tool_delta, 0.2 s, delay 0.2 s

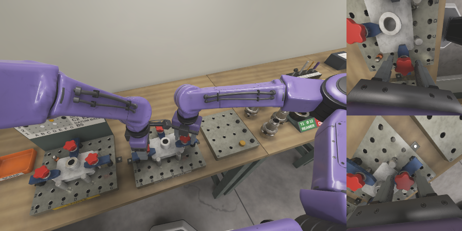R 46 512 323, 0 100 0, 95 0 -31, 52. L -106 512 275, 0 100 0, -1 0 -100, 52. Base. Camera 587, 0 76 65, 100 0 0

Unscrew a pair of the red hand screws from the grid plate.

R500500500500500550500 L500500500500500549500 B500500500
